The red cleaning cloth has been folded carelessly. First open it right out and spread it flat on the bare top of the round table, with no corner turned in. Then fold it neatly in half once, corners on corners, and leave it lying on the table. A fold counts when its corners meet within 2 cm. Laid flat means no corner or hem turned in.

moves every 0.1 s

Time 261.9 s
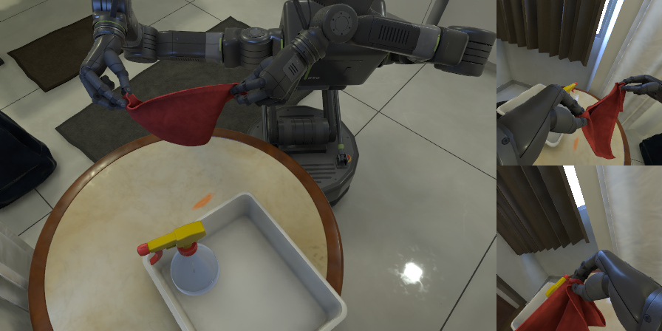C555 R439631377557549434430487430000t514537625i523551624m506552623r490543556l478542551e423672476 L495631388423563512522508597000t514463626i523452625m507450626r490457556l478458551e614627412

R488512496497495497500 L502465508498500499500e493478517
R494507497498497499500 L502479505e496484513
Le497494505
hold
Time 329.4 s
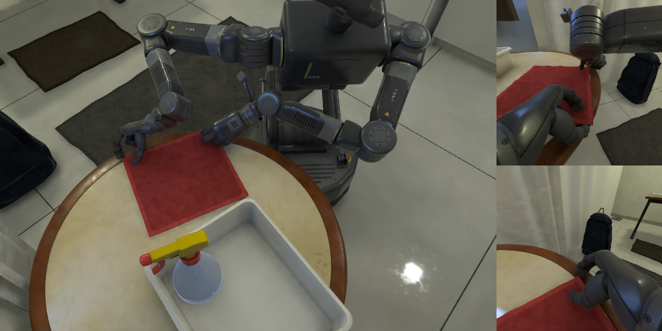C555 R411724412471581450409492540034t516523625i524571625m507572625r490540566l478539560e428682502 L471724437450579535569512572034t515478624i524429626m507428625r490460566l479461560e586699408

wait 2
R502501500t499506499i500496500m500495500 L499501499499500500500t500496500i500506499m499504500
R504501499 L498501497
R505500498t499505500i500496500e499503495 L497501497499500501500t500496500i500506500m500504501
R505501498t500503500i500496500m499494500 L497501496499499501500t499500500i500504501m500504501
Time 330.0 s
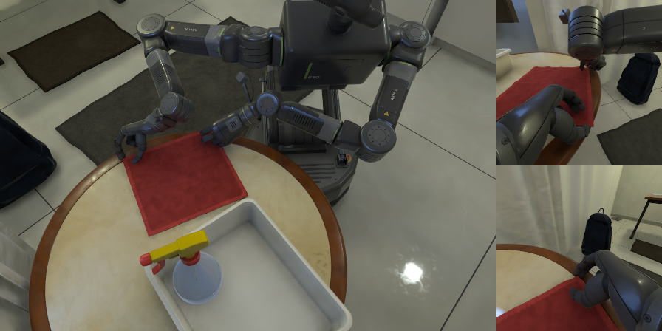C555 R412724412470581450409491540026t515528624i524567625m507570625r490540566l478539560e428682501 L470724436449579534569514571030t516479625i524435625m506433624r490460566l479461560e585699408

R505501498t500503500i500496500 L497501496498499501500i500504501m500503501
R505501499t500503500i500496500m499494500 L497501496498500501500i500506500m500504501
R506501498t500503500i500496500m499493499 L497501496498500501500t499496499i500507499m500504500
R506501498t500503500i500496500 L497502495i500507499m500504500
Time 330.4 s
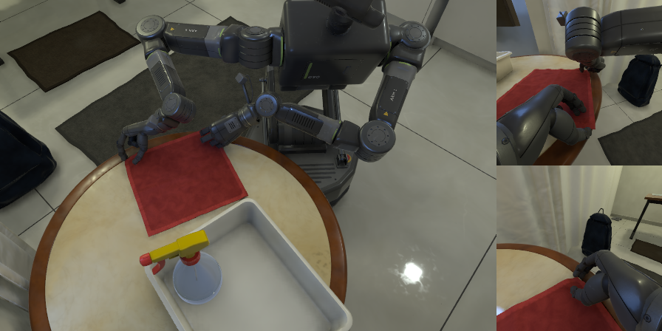C555 R413724412470581450409491540020t515531624i524563625m507569626r490540566l478539560e428682499 L469724435448579533569516571029t516483625i524440626m507438625r490460566l479461560e585699408

R505501499t500503500i500496500m499493499 L497502495499499501500t498494499i500506500m500504501
R504501499t500503500i500496500 L498501495499500501500t498494499i500505500
Rt499503500i500496500m500494499 L498502496498500501500t498494499i499505500m500503501
R503502499t499503500i500495500m500494499 L498502496i499506499m500503501
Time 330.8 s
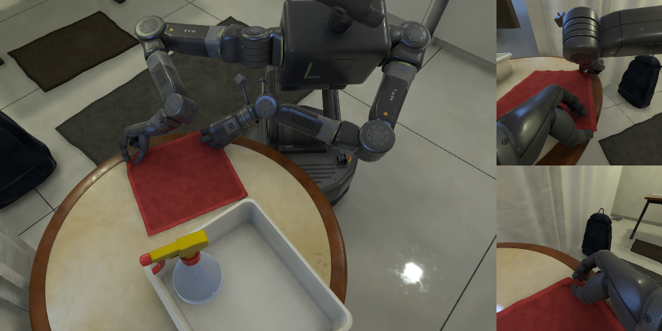C555 R415724411470581450409491540011t515535624i524558625m507564626r490540566l478539560e427682498 L468724434447578532568518571027t518489625i524448626m507445624r490460566l479461560e585699408

Rt500503500i500495500 Lt497493499i500505499m500503501
R502501500t500504500i500495500m499494500 Li500504499m500503501
Ri500495500 Lm500504501
Rt500504500i500495499m499494499 Lt497492500
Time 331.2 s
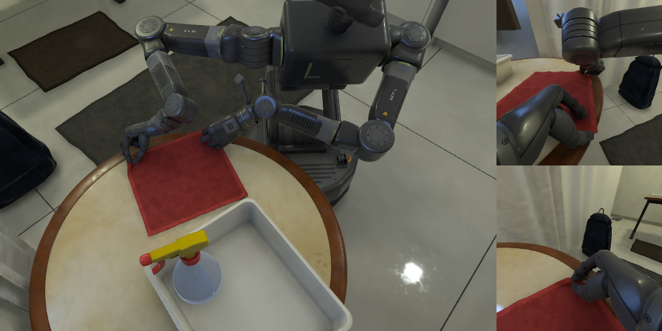C555 R415723411470581450409491540003t515539624i524552626m507562626r490540566l478539560e427682498 L468724434446578531568519571025t518491625i524453625m507448625r490460566l479461560e584699408

Rt500504500i500495499m499493499 Lm499504501
Rt500504500m499492499 Lt497488500i500501500m499501500
Rt500505500 Lt498481498i499504498m499504498r500500499l500500498
Rt500506500m500492499 Lt498475497i498506498m499507497r500500497l501500497
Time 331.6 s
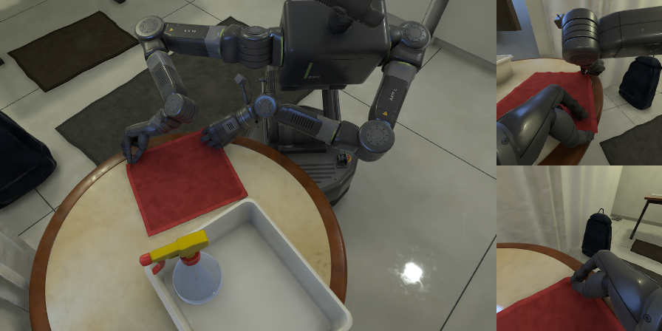C555 R415723411470581450409491540000t515541625i525549625m507559627r490540566l478539560e427682498 L468724434446578531568519571023t518490625i523456624m506449625r490460565l479461559e584699408

Rm500491498 Lt498474496i498504498m499508496
Lm499508497r500500497l501499497
Rm499491498 Lt498477496r500500497
Ll500500498
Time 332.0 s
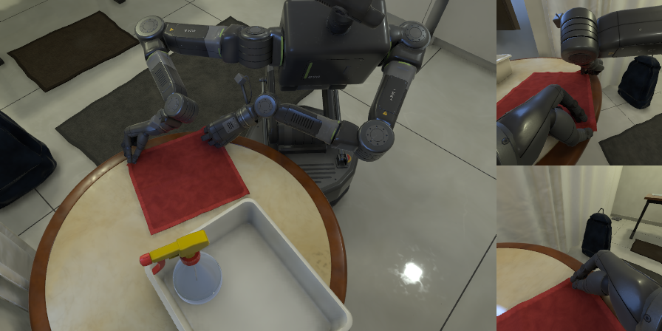C555 R415723411470581450409491540000t514542626i525549625m508556627r490540566l478539560e427682498 L468724435446578531569519570014t519486625i521460622m506454623r491460561l479460555e584699408

Rm499490498 Lt498478496r500500497l500500498
Rt501509498i498496499m499494497 Lt498477496m499505498l500500498
Rt501514496i498494498m498492496r500501498l501501498 Lr500499497l500499498
Rt502520493i497492497m498489494r500500497 Lt498477496m500506498l500499498
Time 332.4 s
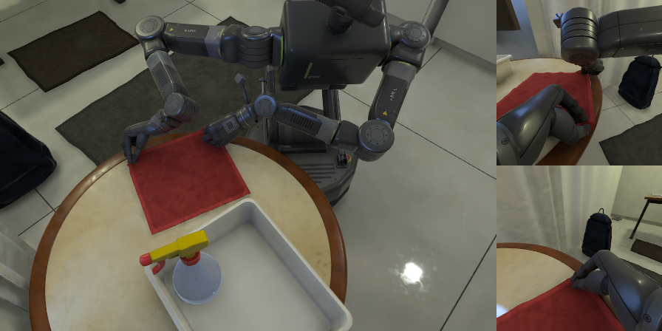C555 R415723411470581450409491540000t514543626i525548625m507556627r490540565l479539559e427682498 L467724434446578531568519571000t517473624i522459622m505457622r491459558l479460553e584699408

Rt502520493i497491496l501500497 Lr499499498
Rr500500497l501500497 Lt499489497m500502500r499499499l500499499
Rr500500497 L501502499t499488497
R501501499r500500497l500500498 L501501498r500499499l500499499
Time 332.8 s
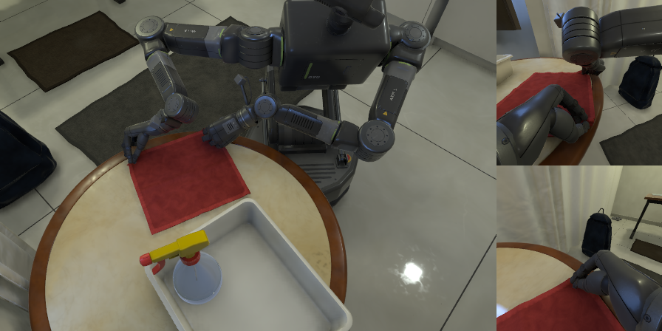C555 R415723411470581450409491540000t514543625i525547624m508556627r490540561l479540555e427682498 L468724433446578531568519571000t517472624i522457623m506458622r490458557l478459551e584699408

R501498498r500500497l500500498 L502498498r500499499
R502493497l500500498 L502494497500499500500r500499499
R502488497r500501497l500501498 L502489497
R503482497t502517494i497494498m498489495l500501498 L503483498t499491498m500502500r500499500
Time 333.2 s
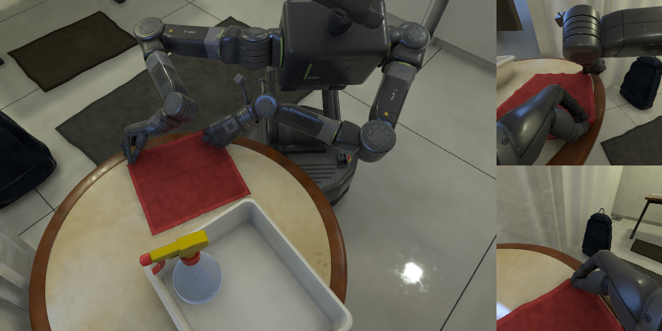C555 R416721409471582450409492540000t514543625i525547624m508556627r490540558l478540553e427682497 L468721432446579531568518571000t517471624i522457623m506458623r490457556l478458551e585698407

R503480498t501513496i498496499m498491496 L503480498t498496499i501500500m500500501
R503480497t501511497i498496499r500502499l500501499 L503479497t498497500m500499501r500500501l500500501
R503482497 L503482497
R502489498r500501500l501500500 L502489498t499497499r500501501l501501502
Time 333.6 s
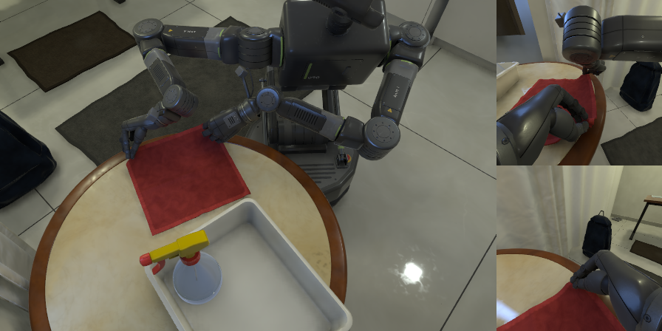C555 R417713408471582450409492540000t514543626i525548625m506556627r490542557l478541552e426681495 L469714430446579531568519571000t516471624i523456623m506456624r490457557l478458551e585693406

Rl501500501 L501496500i499500500
Rr500500501 Lr500500501
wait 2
Re500492499
Re499484499
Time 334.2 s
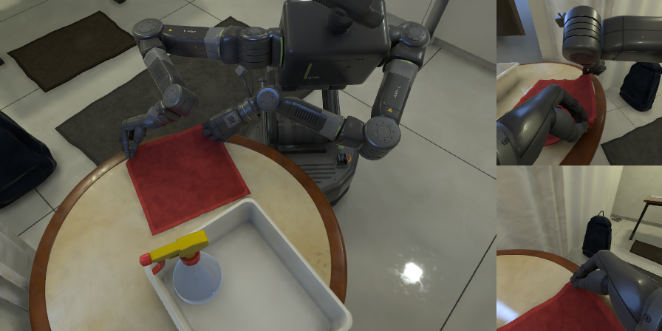C555 R416713408471581450409492540000t514543626i525548625m506556627r490542558l479541553e426680495 L469713430446578531568519571000t516471623i523456623m506456624r490458558l479459553e585693406

Re499481499
Re499481500
Re500482497
Re500482497
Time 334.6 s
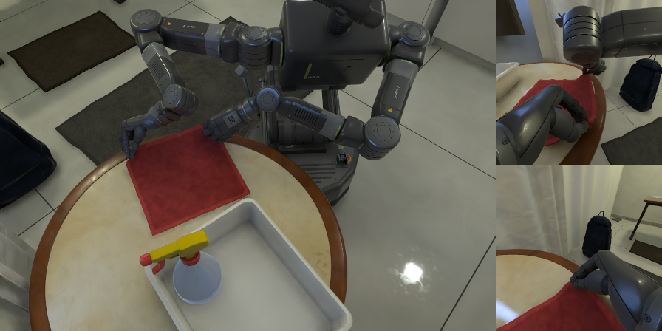C555 R417713408471582450409492540000t514543626i525548625m506556627r490542558l479541553e426673495 L469713430446578531568519571000t516471623i523456623m506456624r490458558l479459553e585693406

Re500482498
Re501482497
Re501482498
Re502482496
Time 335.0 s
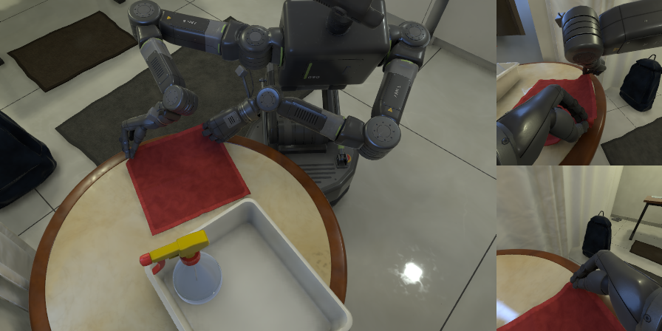C555 R417713408471582450409492540000t514543626i525548625m506556627r490542558l479541553e426665494 L469714430446578531568518571000t516471623i523456623m506456624r490458558l479459553e586693406

Re502481496
Re502481496
Re503480495
Re504479494
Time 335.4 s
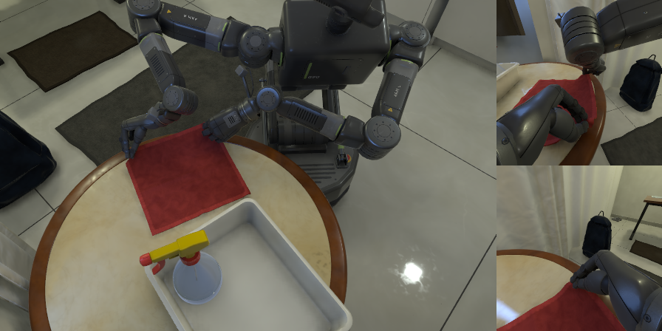C555 R417713408471582450409492540000t514543626i525548625m506556627r490542558l479541553e427657492 L469713430446578531568519571000t516471623i523456623m506456624r490458558l479459553e586692406

Re505478492
Re505477493
Re506477492
Re507476491
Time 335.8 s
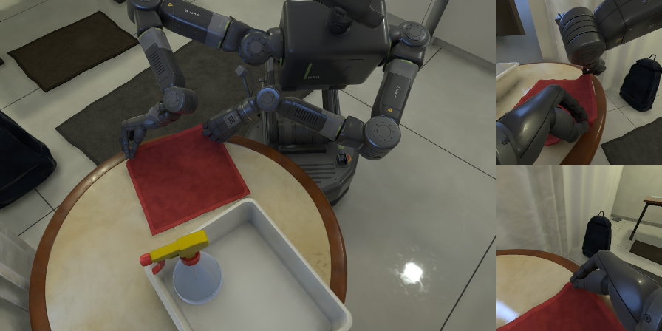C555 R417713408471582450409492540000t514543626i525548625m506556627r490542558l479541553e429648490 L469713430446578531568519571000t516471623i523456623m506456624r490458558l479459553e586692406

Re508475489
Re509474488
Re511473486
R501497500e512474485 L501498500
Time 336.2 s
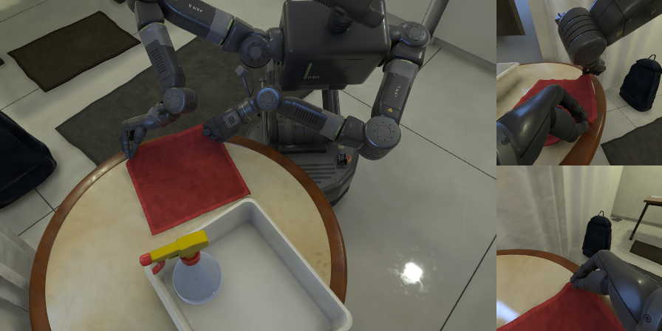C555 R417713408471582450409492540000t514543626i525548625m506556627r490542558l479541553e433637485 L469713430446578531568519571000t516471623i523456623m506456624r490458558l479459553e586692406

R504493494500501500500e507485486 L504493495500497500500e501493497
R507487486e500498488 L507487489500493501500e504482494
R510481478500502499500 L511481482500489501500e507471492
R512477472499503499500 L514477478500486501500e509463492
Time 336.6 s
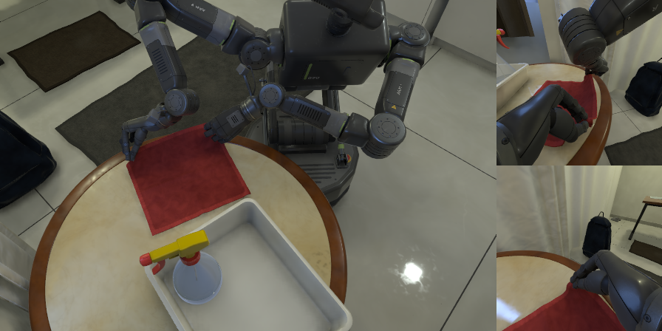C555 R419709403470582451409492542000t514543626i525548625m506556627r490542558l479541553e434634479 L471709426443578526561519577000t516471623i523456623m506456624r490458558l479459553e587686403

R515479467499503499500t502512496 L516478474500483502500e509466493
R517483465499504499500 L516483472500482502500e508471495
R517489464498505499500t502514496i497495498r500500499e495517459 L517490471500481502500e507477497
R515494465498505499500t502515495i497494498m499490496r500501499l500500499e504503456 L516495473499481502500e504487499
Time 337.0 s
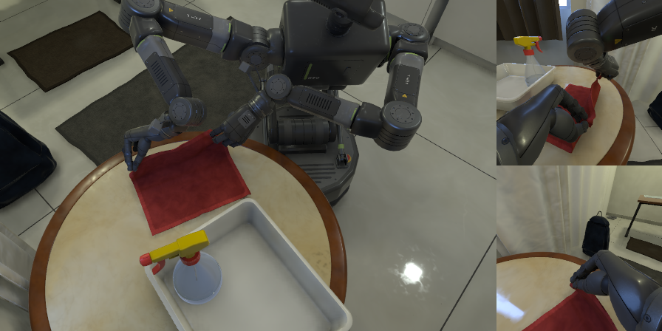C555 R425702389468582452412494547000t514543625i525548625m506556627r490542558l479541553e431641466 L477702414436576511540520590000t516470623i523456623m506456625r490458558l479459553e591674401

R516500465498504499500t502516494m499489495r500501498 L516501473499480502500
R517504465498504499500t502518494i497492497 L516505473500481502500
R516509467498504499500t503519493m499488494 L515510475500482501500
R514512471498504499500l500501499 L513513477500484501500
